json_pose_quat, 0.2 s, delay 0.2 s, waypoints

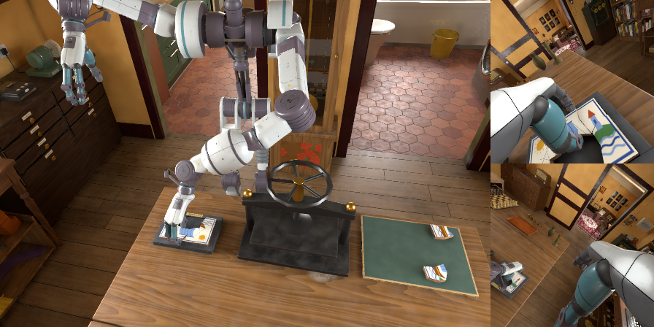R 560 -408 580, 0 0 -100, 100 0 0, 119, tips 21 -14 152, 30 130 154, 6 130 155. L 717 -169 42, 8 -3 -100, -98 17 -8, 50, tips 21 -22 153, 30 -93 155, 6 -92 154. Base. Camera 1468 242 1098, -73 -13 -67, -12 99 -6
{"right": {"position": [0.560, -0.408, 0.580], "rotation": [0.002, -0.707, -0.708, 0.000], "gripper": 0.119, "thumb": [0.021, -0.014, 0.152], "index": [0.030, 0.130, 0.154], "middle": [0.006, 0.130, 0.155]}, "left": {"position": [0.717, -0.169, 0.042], "rotation": [0.021, -0.642, 0.766, -0.034], "gripper": 0.050, "thumb": [0.021, -0.022, 0.153], "index": [0.030, -0.093, 0.155], "middle": [0.006, -0.092, 0.154]}, "base": [0.000, 0.000, 0.000]}

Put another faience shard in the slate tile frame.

{"right": {"rotation": [0.000, -0.707, -0.707, 0.000]}, "left": {"gripper": 0.052, "thumb": [0.021, -0.021, 0.153], "middle": [0.006, -0.093, 0.154]}, "base": [0.000, -0.001, 0.000]}
